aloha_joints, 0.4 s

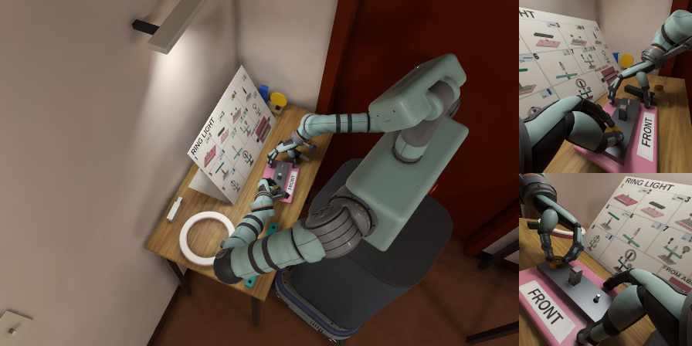R joints 16 26 -38 88 71 -52 10, 382 -63 25, -23 35 -91, 80 60 3, 76, tips 16 -5 104, 20 83 105, 10 84 104. L joints 38 45 -86 101 -5 -22 122, 337 39 46, -18 -61 -77, -96 29 -1, 12, tips 22 -26 104, 20 -49 104, 4 -52 104. Torso joints 343. Base. Camera -49 609 1364, 31 -38 -87, -77 -64 1
[0.658, 0.791, -1.493, 1.769, -0.085, -0.378, 2.133, 0.15, 0.022, -0.026, 0.104, 0.020, -0.049, 0.104, 0.004, -0.052, 0.104, 0.278, 0.459, -0.670, 1.534, 1.234, -0.908, 0.167, 0.94, 0.016, -0.005, 0.104, 0.020, 0.083, 0.105, 0.010, 0.084, 0.104, 0.343, 0.000, 0.000, 0.000]

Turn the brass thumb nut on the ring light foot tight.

[0.668, 0.783, -1.507, 1.760, -0.076, -0.369, 2.130, 0.22, 0.015, -0.018, 0.104, 0.021, -0.061, 0.105, 0.005, -0.062, 0.105, 0.287, 0.451, -0.679, 1.502, 1.234, -0.918, 0.169, 0.92, 0.013, -0.004, 0.104, 0.020, 0.083, 0.105, 0.005, 0.083, 0.105, 0.342, 0.000, 0.000, 0.000]
